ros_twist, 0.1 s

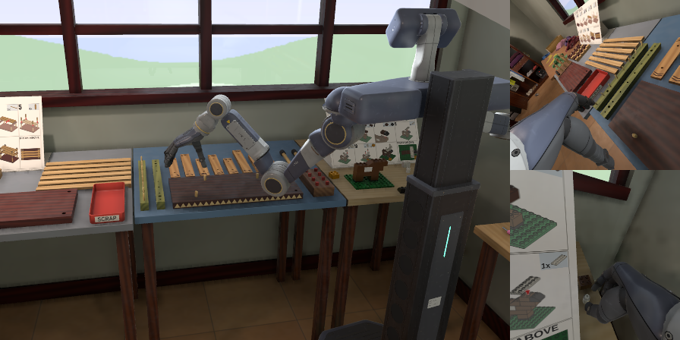R 582 -551 52, 35 25 -90, 69 -72 6, 13, tips 15 27 125, 16 66 125, 6 44 74, -10 40 66, -22 39 59. L 434 579 167, 0 0 -100, -50 -87 0, 96, tips 15 12 123, 21 -106 124, 4 -106 125, -13 -107 122, -28 -104 102. Base. Camera -1062 970 804, 85 -36 -39, -38 -92 3

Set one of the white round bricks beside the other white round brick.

right_twist: {linear: {x: 0.044, y: 0.016, z: -0.068}, angular: {x: 0.00, y: 0.00, z: 0.00}}
right_gripper: {position: 0.013}
right_thumb: {thumb_x: 0.000, thumb_y: 0.000, thumb_z: 0.000}
right_index: {index_x: 0.000, index_y: 0.000, index_z: 0.000}
right_middle: {middle_x: 0.000, middle_y: 0.000, middle_z: 0.000}
right_ring: {ring_x: 0.000, ring_y: 0.000, ring_z: 0.000}
right_little: {little_x: 0.000, little_y: 0.000, little_z: 0.000}
left_twist: {linear: {x: 0.000, y: 0.000, z: 0.000}, angular: {x: 0.00, y: 0.00, z: 0.00}}
left_gripper: {position: 0.096}
left_thumb: {thumb_x: 0.000, thumb_y: 0.000, thumb_z: 0.000}
left_index: {index_x: 0.000, index_y: 0.000, index_z: 0.000}
left_middle: {middle_x: 0.000, middle_y: 0.000, middle_z: 0.000}
left_ring: {ring_x: 0.000, ring_y: 0.000, ring_z: 0.000}
left_little: {little_x: 0.000, little_y: 0.000, little_z: 0.000}
cmd_vel: {linear: {x: 0.000, y: 0.000}, angular: {z: 0.00}}
